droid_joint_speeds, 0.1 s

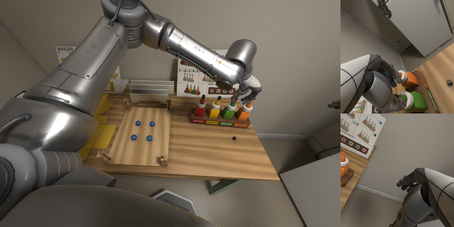R joints 54 105 -45 108 -87 59 -155, 538 -439 247, 0 0 -100, 100 0 0, 104, tips 9 -10 133, 25 112 135, 6 113 135, -11 113 131. L joints 106 33 -95 107 70 -42 42, 600 -146 180, 15 8 -98, -40 91 1, 34, tips 14 -25 134, 25 -76 135, 7 -75 135, -11 -43 71. Torso joints 697. Base. Camera 128 23 534, 62 22 -75, 33 -94 0

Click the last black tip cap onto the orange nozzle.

[0.00, 0.01, 0.00, 0.01, 0.00, 0.00, 0.00, 0.00, 0.000, 0.000, 0.000, 0.000, 0.000, 0.000, 0.000, 0.000, 0.000, 0.000, 0.000, 0.000, -0.28, -0.17, -0.02, 0.08, -0.18, 0.16, -0.05, 0.68, 0.000, 0.000, 0.000, 0.000, 0.000, 0.000, 0.000, 0.000, 0.000, 0.000, 0.000, 0.000, 0.000, 0.000, 0.000, 0.00]
